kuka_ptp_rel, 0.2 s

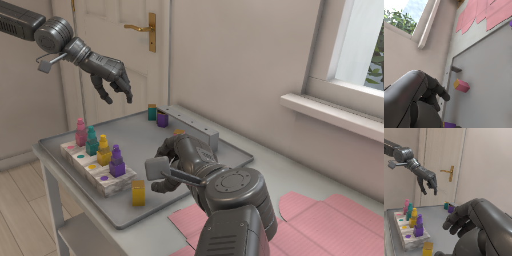R joints 57 78 -54 114 147 -38 -40, 431 -185 158, -9 71 -70, 66 57 50, 36, tips 15 21 124, 21 72 125, 4 72 125, -12 73 122, -28 75 109. L joints 129 53 -125 111 81 -26 3, 562 171 149, 38 3 -93, -51 84 -19, 29, tips 15 -17 125, 15 -77 126, 6 -44 75, -10 -40 66, -21 -39 60. Torso joints 184. Base. Camera 149 -551 472, 62 65 -44, 74 -68 5

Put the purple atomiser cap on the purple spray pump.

R: GRIP(36.6)
L: PTP_REL {A1 -4.42, A2 -2.41, A3 2.59, A4 -4.36, A5 -4.75, A6 0.39, A7 -4.73}
L: GRIP(25.2)
L: SET_thumb({thumb_x 0.0, thumb_y -1.3, thumb_z -1.0})
L: SET_index({index_x 0.0, index_y 2.0, index_z -1.0})
L: SET_middle({middle_x -0.8, middle_y -0.4, middle_z -2.1})
L: SET_ring({ring_x 0.0, ring_y -1.2, ring_z -2.8})
L: SET_little({little_x -0.4, little_y -1.0, little_z -0.8})
